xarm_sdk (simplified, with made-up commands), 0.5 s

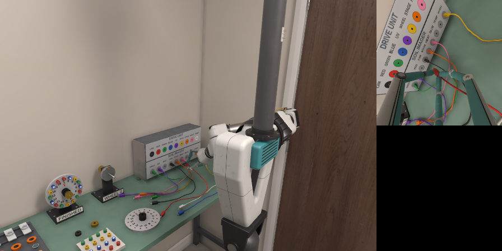R 508 -359 97, 74 -17 -65, -64 14 -76, 11, tips 0 -22 199, 8 1 200, -5 2 200. Base. Camera -272 614 716, 61 -74 -29, -77 -64 2
arm.set_servo_cartesian([508.2, -358.6, 97.3, -130.9, -0.4, -102.9])
arm.set_gripper_position(55)
arm.move_thumb(0.0, -22.4, 199.5)
arm.move_index(8.3, 1.5, 199.5)
arm.move_middle(-5.4, 1.5, 199.7)
base.move(0.0, 0.0, 0.0)

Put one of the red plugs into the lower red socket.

arm.set_servo_cartesian([612.7, -328.7, 57.6, -130.5, 0.3, -92.8])
arm.set_gripper_position(120)
arm.move_thumb(0.0, -22.3, 198.9)
arm.move_index(-16.4, -1.5, 190.6)
arm.move_middle(18.1, -1.4, 189.8)
base.move(0.1, 0.0, 0.0)
